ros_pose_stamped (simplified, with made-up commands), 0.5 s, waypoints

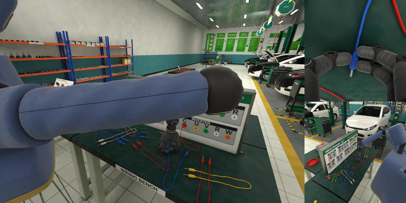R 784 -116 6, 8 16 -98, -88 48 0, 7, tips 0 -17 159, 15 12 160, -15 12 161. Base. Camera 257 -688 642, 53 78 -34, 83 -56 1
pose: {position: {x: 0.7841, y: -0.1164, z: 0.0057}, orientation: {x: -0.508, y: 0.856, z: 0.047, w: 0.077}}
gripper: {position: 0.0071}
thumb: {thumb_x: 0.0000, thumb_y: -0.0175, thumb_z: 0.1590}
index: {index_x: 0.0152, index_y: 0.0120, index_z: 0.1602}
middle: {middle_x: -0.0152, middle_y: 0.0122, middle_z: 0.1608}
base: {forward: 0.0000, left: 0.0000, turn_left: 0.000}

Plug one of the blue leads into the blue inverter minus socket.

pose: {position: {x: 0.7836, y: -0.1178, z: 0.0146}, orientation: {x: -0.507, y: 0.857, z: 0.047, w: 0.077}}
gripper: {position: 0.0000}
thumb: {thumb_x: 0.0000, thumb_y: -0.0114, thumb_z: 0.1564}
index: {index_x: 0.0152, index_y: 0.0076, index_z: 0.1584}
middle: {middle_x: -0.0152, middle_y: 0.0084, middle_z: 0.1587}
base: {forward: 0.0000, left: 0.0010, turn_left: 0.000}
